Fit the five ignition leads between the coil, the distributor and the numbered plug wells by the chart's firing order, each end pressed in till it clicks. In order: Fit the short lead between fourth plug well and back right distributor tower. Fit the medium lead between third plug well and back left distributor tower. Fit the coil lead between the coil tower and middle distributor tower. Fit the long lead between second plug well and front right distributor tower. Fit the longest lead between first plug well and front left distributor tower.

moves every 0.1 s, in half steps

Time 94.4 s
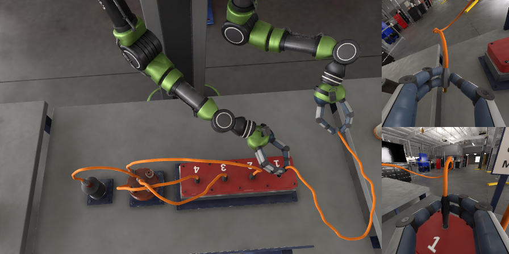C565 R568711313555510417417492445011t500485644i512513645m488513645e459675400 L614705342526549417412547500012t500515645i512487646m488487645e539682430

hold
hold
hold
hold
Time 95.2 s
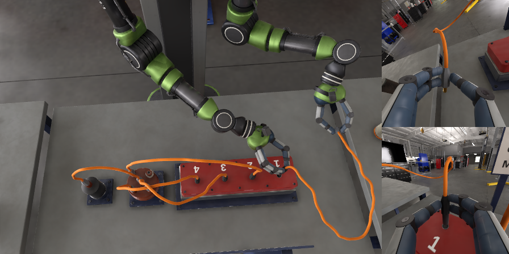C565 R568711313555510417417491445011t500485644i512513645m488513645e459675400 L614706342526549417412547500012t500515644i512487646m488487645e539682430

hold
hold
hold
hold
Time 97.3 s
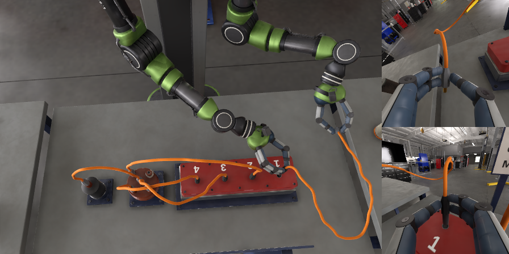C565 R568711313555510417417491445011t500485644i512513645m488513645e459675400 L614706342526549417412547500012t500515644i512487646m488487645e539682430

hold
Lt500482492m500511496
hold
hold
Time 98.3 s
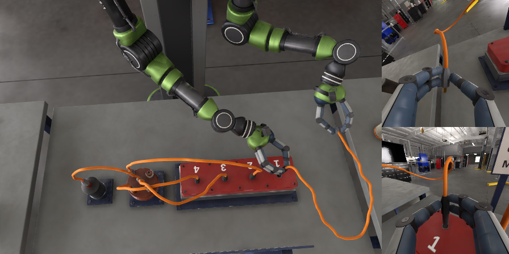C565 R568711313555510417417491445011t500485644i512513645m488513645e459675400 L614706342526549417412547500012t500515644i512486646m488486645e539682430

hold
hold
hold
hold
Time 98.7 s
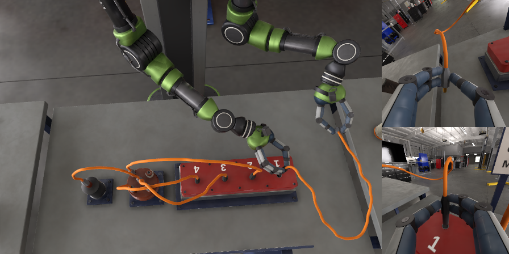C565 R568711313555510417417491445011t500485644i512513645m488513645e459675400 L614706342526549417412547500012t500515644i512486646m488486645e539682430

hold
hold
hold
hold
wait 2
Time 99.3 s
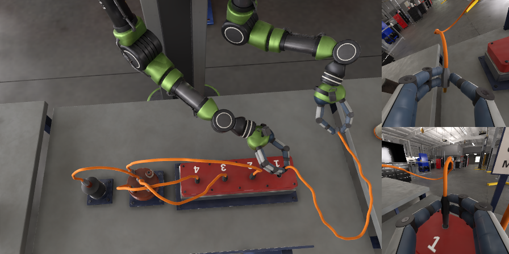C565 R568711313555510417417491445011t500485644i512513645m488513645e459675400 L614706342526549417412547500012t500515644i512486646m488486645e539682430

hold
hold
R499502503498498497500
R498508504496498493500
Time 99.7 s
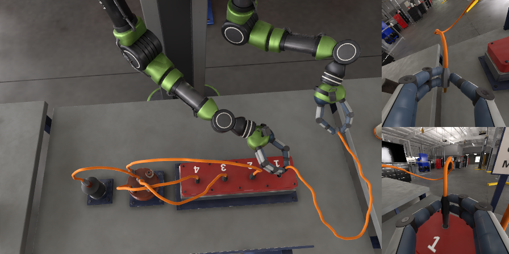C565 R568711313555509417417492445011t500485644i512513645m488513645e459674400 L614706342526549417412547500012t500515644i512486646m488486645e539682430

R497512502
R497514502497500495500
R499516498
R501518497
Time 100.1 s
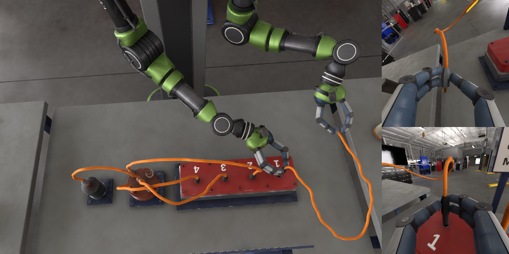C565 R568714313555507417417493444011t500485644i512513645m488513645e460674399 L614706342526549417412547500012t500515644i512486646m488486645e539682430

R501514497
R499512498
hold
hold
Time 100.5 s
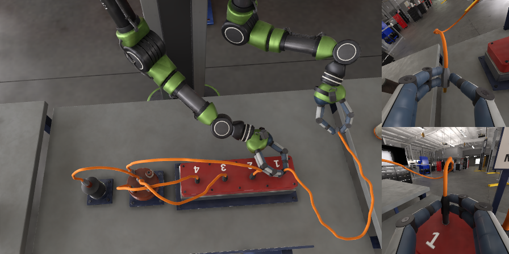C565 R568716312555506417417493444011t500485644i512513645m488513645e462673397 L614706342526549417412547500012t500515644i512486646m488486645e539682430

hold
hold
Rt500517493m500488496
hold
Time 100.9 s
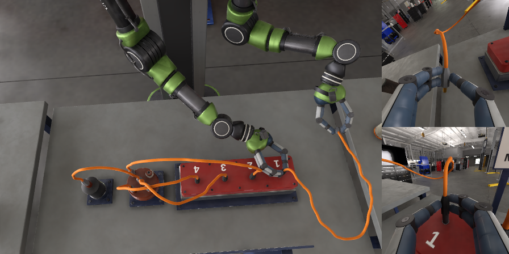C565 R568716312555506417417493444011t500485644i512513645m488513645e462672397 L614706342526549417412547500012t500515644i512486646m488486645e539682430

hold
hold
hold
hold
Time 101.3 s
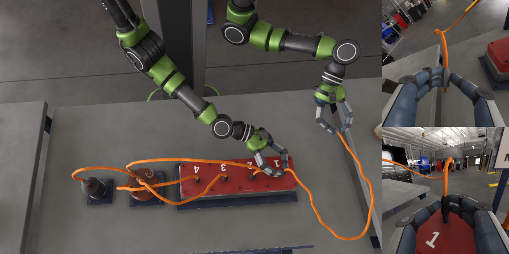C565 R568716312555506417417493444011t500485644i512513645m488513645e462672397 L614706342526549417412547500012t500515644i512486646m488486645e539682430

hold
hold
hold
hold
hold
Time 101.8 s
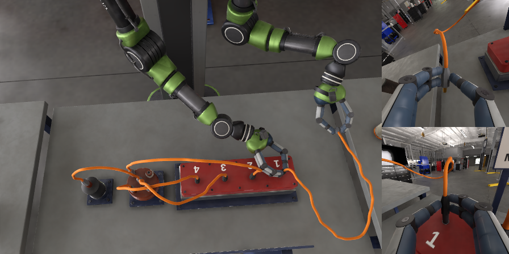C565 R568716312555506417417493444011t500485644i512513645m488513645e462672397 L614706342526549417412547500012t500515644i512486646m488486645e539682430

hold
R499508503
R499516503
R499524503
R498528501
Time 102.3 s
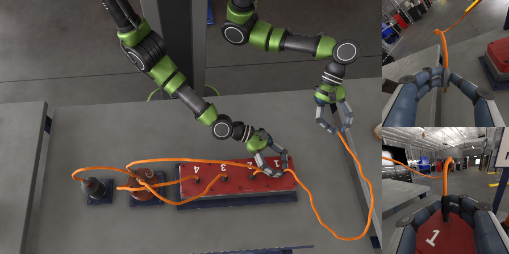C565 R569718312555506417417493444011t500485644i512513645m488513645e464672396 L614705342526549417412547500012t500515644i512486646m488486645e539682430

R497530502t500520491i500483492m500485494
R496528500t500522489i500481491m500483493
R496528500t500524487i500479490m500480491
R496532500
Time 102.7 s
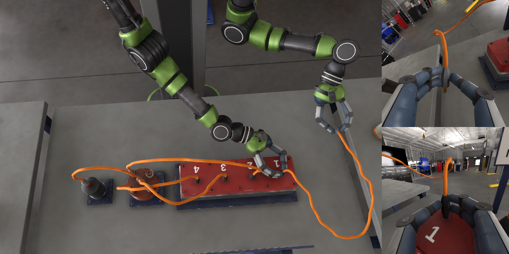C565 R569720312556505417417493444010t500486644i512513645m488514645e466670394 L613705343526549417412548500012t500515644i512486646m488486645e540682430

R496534500t500525486i500481491
R496538500
hold
hold
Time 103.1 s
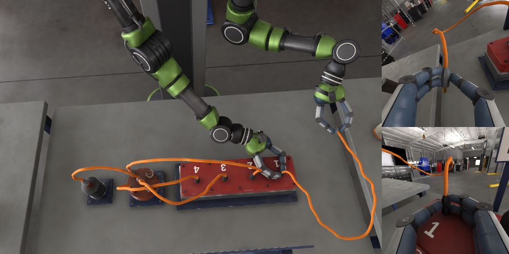C565 R569723312555504417417493444010t500487643i512514645m488514645e469668392 L613705343526549417412548500012t500515644i512486646m488486645e540682430

R495512503
R496504500
R496498500
R496494500
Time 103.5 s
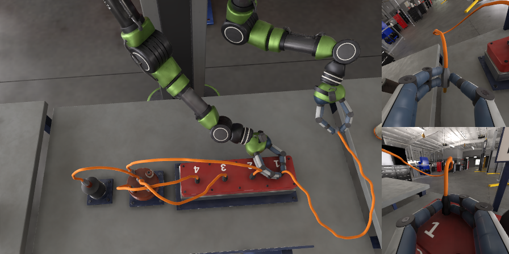C565 R569722312555505417417493444010t500487643i512514645m488514645e468669393 L614706343526549417412547500012t500515644i512486646m488486645e540682430

hold
hold
hold
hold
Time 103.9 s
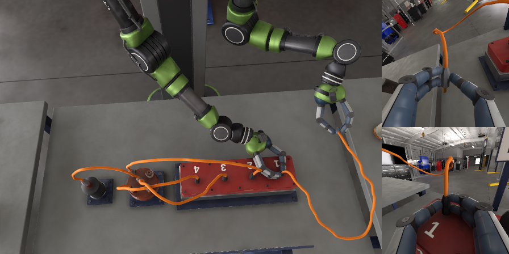C565 R569722312555506417417493444010t500487643i512514645m488514646e466670394 L614706342526549417412547500012t500515644i512486646m488486645e540682430

hold
hold
hold
hold
hold
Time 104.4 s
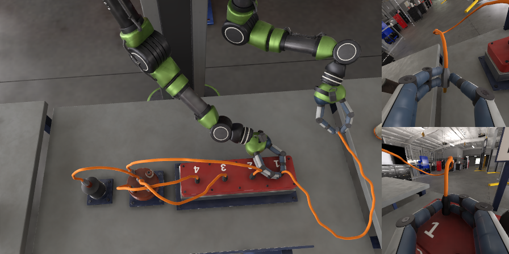C565 R569722312555506417417493444010t500487643i512514645m488514646e466670394 L614706342526549417412547500012t500515644i512486646m488486645e539682430

hold
hold
hold
hold
hold
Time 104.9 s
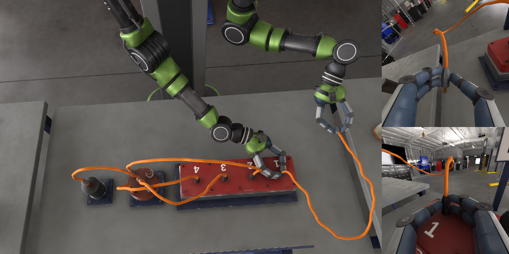C565 R569722312555506417417493444010t500487643i512514645m488514646e466670394 L614706342526549417412547500012t500515644i512486646m488486645e539682430

hold
hold
hold
hold
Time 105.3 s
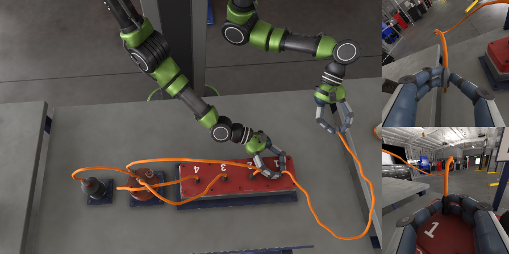C565 R569722312555506417417493444010t500487643i512514645m488514646e466670394 L614706342526549417412547500012t500515644i512486646m488486645e539682430

hold
hold
hold
hold
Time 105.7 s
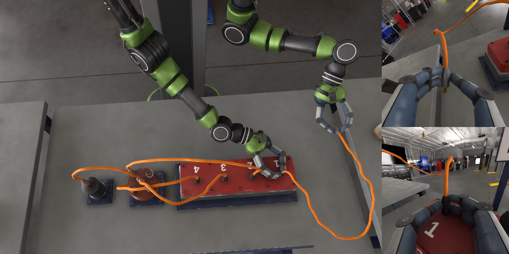C565 R569722312555506417417493444010t500487643i512514645m488514646e466670394 L614706342526549417412547500012t500515644i512486646m488486645e539682430

hold
Lt500482491i500515494m500511496
hold
hold
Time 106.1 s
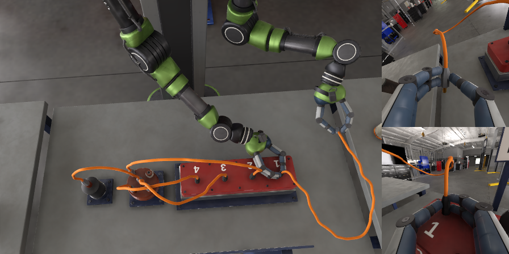C565 R569722312555506417417493444010t500487643i512514645m488514646e466670394 L614706342526549417412547500012t500514644i512486646m488486645e539682430

hold
hold
hold
hold
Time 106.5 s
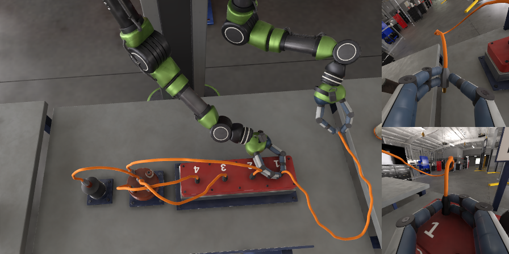C565 R569722312555506417417493444010t500487643i512514645m488514646e466670394 L614706342526549417412547500012t500514643i512485646m488485646e539682430

hold
hold
hold
Lt500484493i500517492m500513495
Rt500522489i500482493m500481492
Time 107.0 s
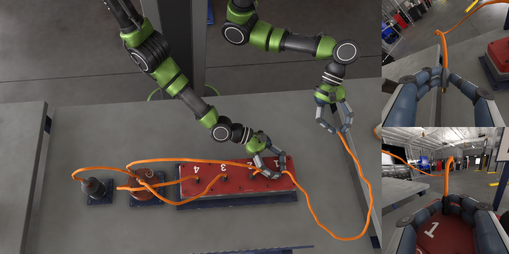C565 R569722312555506417417493444010t500487643i512514645m488514646e466670394 L614706342526549417412547500012t500514643i512485646m488485646e539682430

Rt500510496i500492497m500491497
Rt500499500i500501500m500501500
Rt500498500i500502500m500502500
R498496501t500498500i500503500m500503500
hold
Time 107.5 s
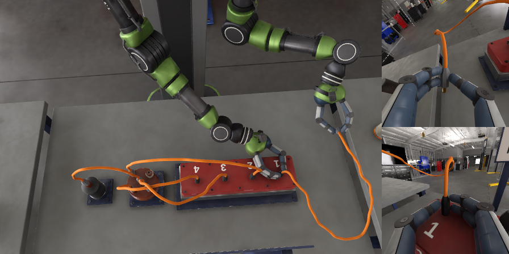C565 R568722312555506417417493444015t500484644i512516645m488516646e466670394 L614706342526549417412547500012t500514643i512485646m488485646e539682430

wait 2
Rt500500499
L497496502
R496498505 L495496503
R496490519499496503500 L477494501501500502500
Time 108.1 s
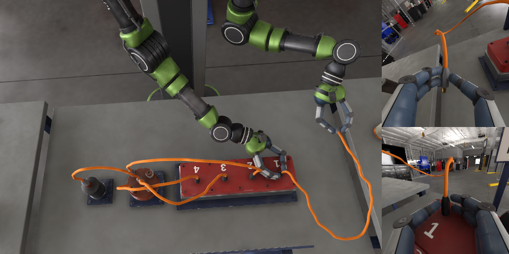C565 R568722313555506417417493444017t500483643i512518645m488517646e466670394 L613705342526549417412547500012t500514643i512485646m488485646e539682430

R491478539500494507500 L449490495503502505500
R475470561500490514500t500499501i500501500m500502500 L417486489505504511500
R455466574500488519500 L390482485505506516500
R426472573501488523500t500498501i500502500m500502500 L374482481506508517500
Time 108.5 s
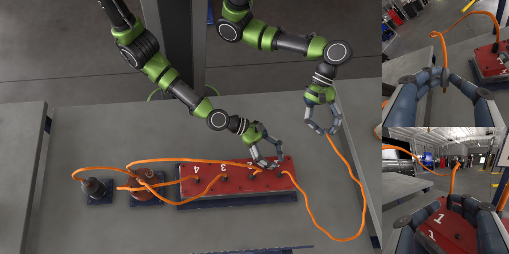C565 R565718322560511420422487439019t500482644i512518645m488519646e456676403 L601704340522553418409542503012t500514643i512485646m488485646e535682433

R401482564501488528500t500497502i500502501 L364482480506510520500
R382492549504488533500i500502501 L363486478506510520500t500482492i500519491m500516494
R367498537504490536500t500497501m500501501 L365488477505510518500t500479489i500522489m500518492
R360502530505490537500 L366492479503510519500t500477488i500524488m500520491
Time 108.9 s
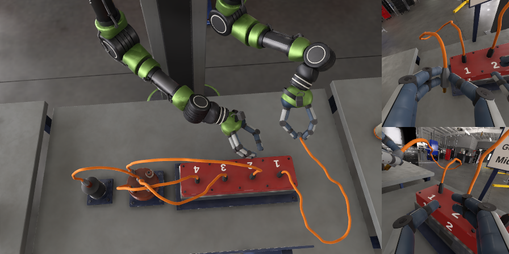C565 R547717330562523425429475434024t500479645i512520646m488520646e439681415 L579702336512557419406532509011t500514643i512486646m488486645e530681439

R357504525508492538500i500501500 L367492478502512518500
R356506523509492540500 L367494478500512519500
R358508522510492541500 L368496475500512519500
R359514521508492542500 L367498474497512518500
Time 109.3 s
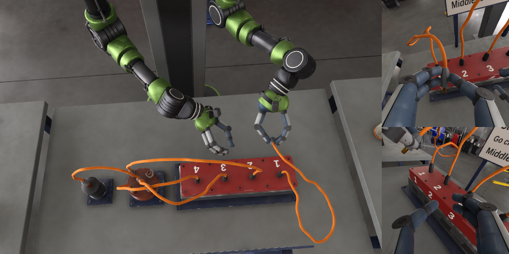C565 R524718334559539430439464429025t500478645i512521646m488521647e427682426 L558701332502559419404522514011t500514643i512486646m488486645e529680446

R360516518509492544500 L367498474497512518500
R360520518509492544500 L365500475495512518500
R362524517512494545500 L365504475493514519500
R362526517511494543500 L365508475490514518500
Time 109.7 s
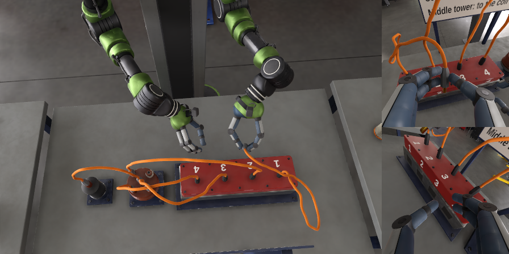C565 R501722336550556434452454425026t500478645i512521646m488521647e423681435 L536701327491556418403514520011t500514643i512486646m488486645e533679451

R362526515511494543500 L366510476487514518500
R362528515511492543500 L367512478483514518500
R364528513512492545500 L365514482479514516500
R365530515512492545500 L364518485475512516500
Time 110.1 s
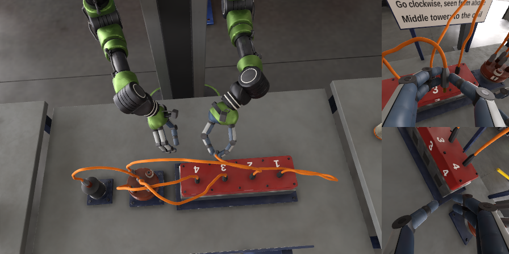C565 R479727338538570439467449420026t500478645i512521646m488521647e424681440 L514703323480548414404507526011t500514643i512486646m488486645e538679453

R365528515512494545500 L364520487472512516500
R365528515511494543500 L367522488470512517500
R365526515511494543500 L368522490469512515500
R365526515514492544500 L369522489466510514500
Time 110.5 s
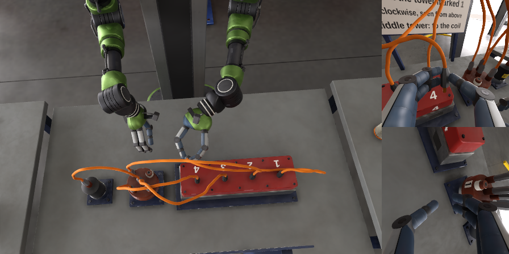C565 R456731341522580445482447417026t500478645i512521646m488521647e426680442 L492706321472532410405503531011t500514643i512486646m488486645e544680450

R365526515514492544500 L371522483465510513500
R365524515514492544500 L374524481467508512500
R369524515513492542500 L377526479469508510500
R383522513510494538500 L391528482475508509500
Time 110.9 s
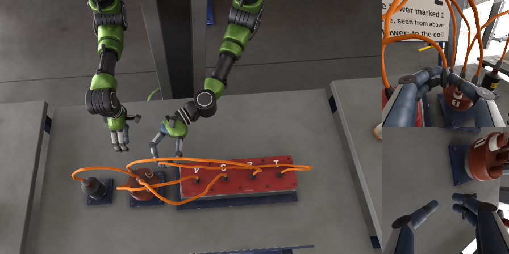C565 R437735343507586450496450413026t500478645i512521646m488521647e429680441 L474709318467515407406503534011t500514643i512486646m488486645e545681440

R400518511510494534500 L412528485478506507500
R432512508508496523500 L440522491
R463508505 L466514495491502501500
hold
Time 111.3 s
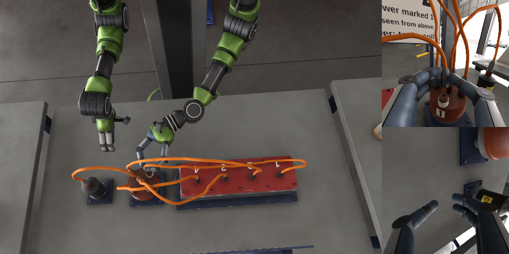C565 R423737344495589454505454411026t500478645i512521646m488521647e431681440 L462713316464505407407503536011t500514643i512486646m488486645e541682432

hold
hold
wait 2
Lt500478489i500524487
L502498503
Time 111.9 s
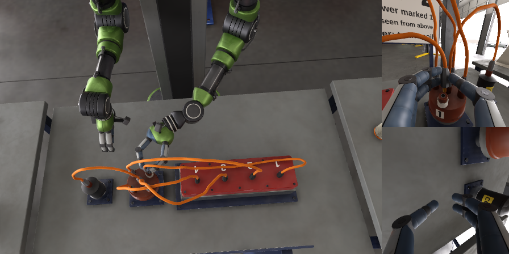C565 R423738344494589454505455411026t500478645i512521646m488521647e431681440 L462713316464504407407503536011t500514643i512486646m488486645e541682431

hold
L502500503
R503498501
L501500502
hold
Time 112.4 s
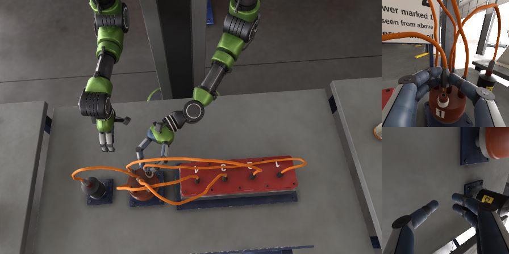C565 R423737344495589454505455411026t500478645i512521646m488521647e430681440 L462713316464504407407503536011t500514643i512486646m488486645e541682431

hold
R499500503498500501500
hold
hold
hold
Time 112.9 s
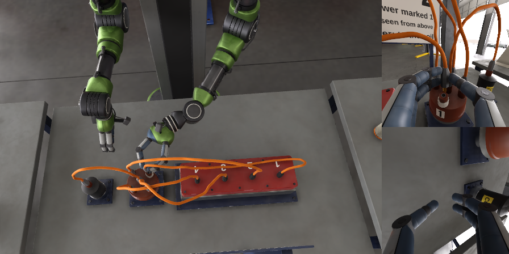C565 R423738344494589454506454411026t500478645i512521646m488521647e430681440 L462713316464505407407503536011t500514643i512486646m488486645e541682431

hold
R501498502 Lm500520490
hold
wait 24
Lt500478490m500521490
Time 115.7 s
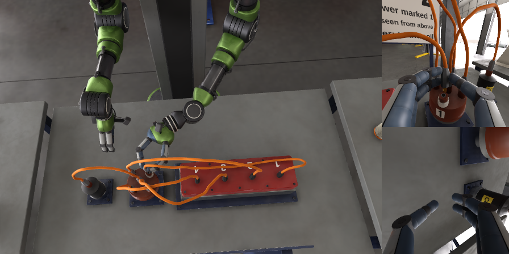C565 R423738344494589454506454411026t500478645i512521646m488521647e430681440 L462713316464505407407503536011t500514644i512486645m488486645e541682431

hold
hold
hold
hold
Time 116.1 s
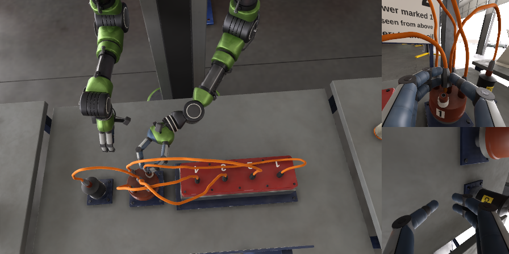C565 R423738344494589454506454411026t500478645i512521646m488521647e430681440 L462713316464505407407503536011t500515644i512487645m488487645e541682431

hold
hold
hold
hold
hold
Lt500477489i500522489m500520490
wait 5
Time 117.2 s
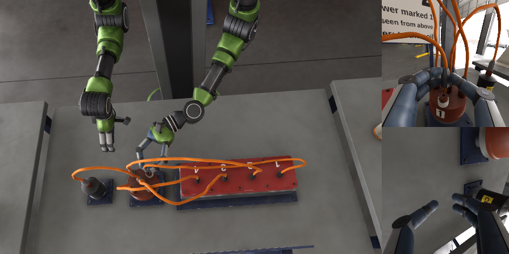C565 R423738344494589454506454411026t500478645i512521646m488521647e430681440 L462713316464505407407503536011t500515644i512487645m488487645e541682431

hold
hold
L503502505490500499500
L504506507482500497500
L504510507483502496500
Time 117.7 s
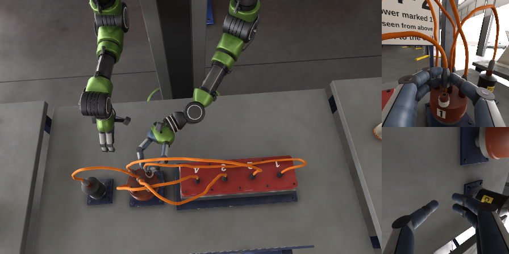C565 R423738344494589454506454411026t500478645i512521646m488521647e430681440 L462714316464500407407506536011t500515644i512487645m488487645e541682431

L502510503
L500514500494500499500
L498516497497500499500
L499516498
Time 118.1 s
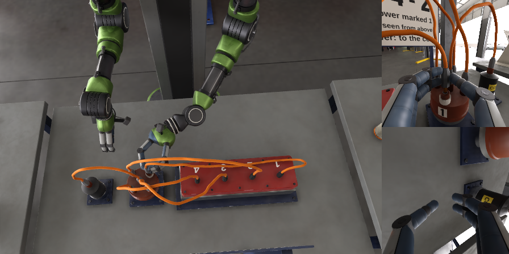C565 R423738344494589454506454411026t500478645i512521646m488521647e430681440 L462716316463497407407508536011t500515644i512487645m488487645e540682429

L499512498
L501508502
hold
Lt500482492i500518492m500516492
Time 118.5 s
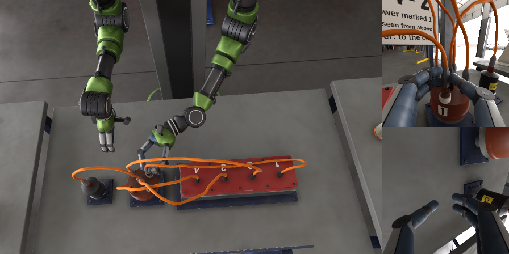C565 R423737344494589454506454411026t500478645i512521646m488521647e430681440 L462718316463497407407508536011t500515644i512487645m488487645e539682429

Lt500485494i500515494m500513494
hold
hold
L499506503t500483493i500517493m500515493
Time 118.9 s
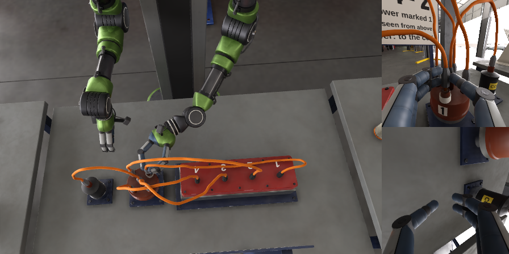C565 R423737344494589454506454411026t500478645i512521646m488521647e430681440 L462718316463497407407508536012t500515644i512486645m488487645e539682429

L499510503t500480491i500519491m500517492
L499514503t500477489i500521490m500519491
L499518503t500476488i500522489m500520490
L501520502
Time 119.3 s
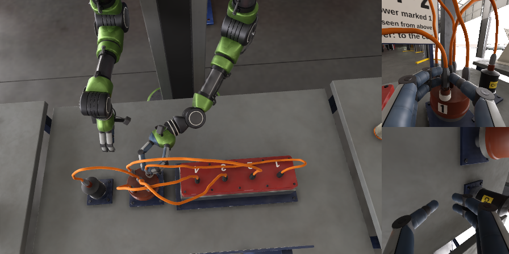C565 R423737344494588454506454411026t500478645i512521646m488521647e430681440 L462719316463496407407508536011t500515644i512486645m488487645e539682428

L501520502
L501524502
L501526502
R500500500 L501526502t500474486i500520491m500519492
